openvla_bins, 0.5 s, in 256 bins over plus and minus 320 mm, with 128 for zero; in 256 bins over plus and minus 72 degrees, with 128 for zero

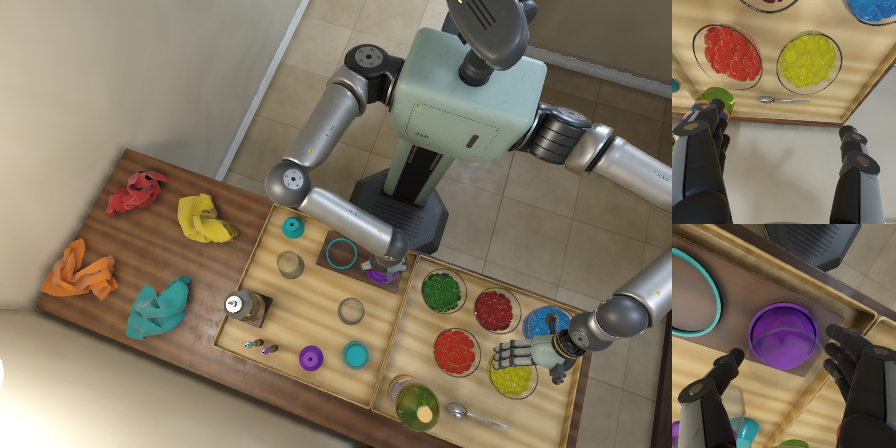R 149 134 1161, 5 27 96, 99 -15 -1, 95, tips 0 -57 145, 23 55 146, 0 56 147, -23 55 147. L 479 361 914, -14 62 77, 94 34 -10, 126, tips 0 76 145, 23 -74 147, 0 -74 147, -23 -74 147. Base. Camera 1232, -1 -27 -96

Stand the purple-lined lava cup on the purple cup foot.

127 127 115 128 128 128 191 128 128 128 128 128 128 128 128 128 128 128 128 128 128 128 128 128 128 255 128 128 128 128 128 128 128 128 128 128 128 128 128 128 128
